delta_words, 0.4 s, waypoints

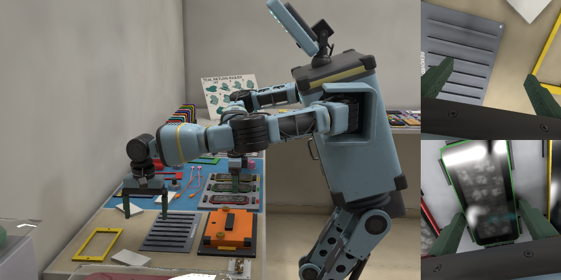R 86 612 1532, 1 100 0, 12 0 99, 77. L -202 549 1160, -1 100 0, -99 -1 11, 101. Base. Camera 1486, -1 27 96, 100 2 0

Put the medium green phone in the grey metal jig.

R up 16 away 2 tipaway 0 open 5 L right 0 B500500500
